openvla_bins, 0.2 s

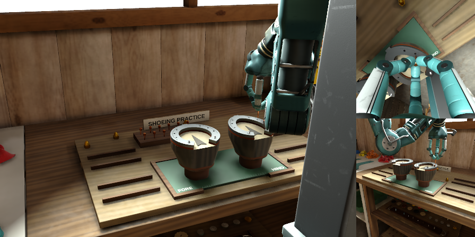R 233 -40 1039, -1 92 38, 65 30 -70, 3, tips 0 -9 152, 8 5 152, -9 5 152. Base. Camera 1417, 0 -92 -38

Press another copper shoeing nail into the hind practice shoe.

128 128 128 128 128 128 0 128 128 128 128 128 128 128 128 128 128 128 128
